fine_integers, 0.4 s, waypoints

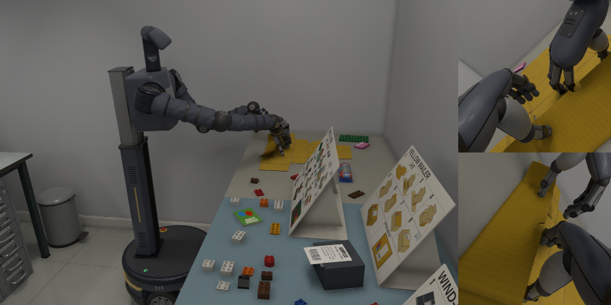R 651 105 13, 24 -2 -97, 18 98 2, 91, tips 7 -7 123, 17 101 125, 2 96 124, -12 99 122, -28 99 105. L 648 219 62, 35 -15 -93, -85 36 -38, 53, tips 17 -7 125, 21 -75 125, 4 -75 125, -12 -76 122, -28 -78 109. Base. Camera 549 -1775 726, -9 93 -36, 100 8 -5
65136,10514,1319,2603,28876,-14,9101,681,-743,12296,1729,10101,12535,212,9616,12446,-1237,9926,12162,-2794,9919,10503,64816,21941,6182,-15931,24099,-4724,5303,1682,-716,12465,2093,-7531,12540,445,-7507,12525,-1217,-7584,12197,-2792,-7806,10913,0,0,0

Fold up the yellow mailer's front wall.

65183,10172,-1503,2449,29313,-182,7395,1496,1163,12599,2105,9417,12716,358,9387,12497,-1241,9958,12167,-2779,9877,10472,64926,22061,4987,-15843,24105,-4747,2301,1065,-4199,11966,2090,-7549,12542,443,-7501,12528,-1219,-7566,12194,-2785,-7791,10914,-1,2,-12
